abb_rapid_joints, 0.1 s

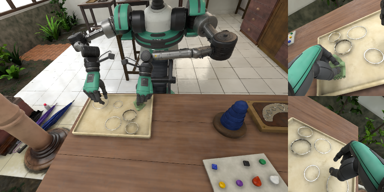R joints 65 70 -49 120 58 -69 54, 543 -241 75, 1 17 -99, 100 -7 0, 10, tips 15 29 124, 15 64 125, 6 43 74, -10 40 66, -22 39 59. L joints 97 19 -94 108 42 -81 108, 505 -85 22, 4 -24 -97, -99 -15 -1, 0, tips 15 -43 123, 16 -59 125, 7 -45 62, -10 -43 56, -22 -42 50. Torso joints 163. Base. Camera 951 39 515, -70 -14 -70, -11 99 -9
T_ROB_R: MoveAbsJ [65.1,69.6,-48.7,119.6,58.5,-69.4,54.0], vmax, fine, tool0;
T_ROB_R: g_MoveTo 9.7;
T_ROB_R: Set_thumb [15.4,29.0,124.3];
T_ROB_R: Set_index [15.3,63.9,125.4];
T_ROB_R: Set_middle [6.1,43.4,74.0];
T_ROB_R: Set_ring [-10.1,40.2,65.9];
T_ROB_R: Set_little [-21.5,39.3,59.3];
T_ROB_L: MoveAbsJ [96.5,18.7,-94.3,107.8,42.3,-80.9,107.6], vmax, fine, tool0;
T_ROB_L: g_MoveTo 0.0;
T_ROB_L: Set_thumb [14.8,-42.9,123.5];
T_ROB_L: Set_index [16.5,-58.7,125.0];
T_ROB_L: Set_middle [6.7,-44.8,62.4];
T_ROB_L: Set_ring [-10.3,-43.2,56.0];
T_ROB_L: Set_little [-22.0,-41.9,50.5];
Set_torso [162.7];
Set_base [0.0,0.0,0.0];

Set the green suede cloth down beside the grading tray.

T_ROB_R: g_MoveTo 9.6;
T_ROB_R: Set_thumb [15.3,29.0,124.3];
T_ROB_R: Set_index [15.2,64.2,125.6];
T_ROB_R: Set_middle [6.1,43.4,74.1];
T_ROB_R: Set_ring [-10.4,40.3,65.5];
T_ROB_R: Set_little [-21.2,39.4,59.1];
T_ROB_L: Set_thumb [15.8,-43.4,122.0];
T_ROB_L: Set_index [16.5,-56.7,123.0];
T_ROB_L: Set_middle [6.6,-44.8,64.9];
T_ROB_L: Set_ring [-10.3,-43.3,57.5];
T_ROB_L: Set_little [-21.5,-40.9,52.0];
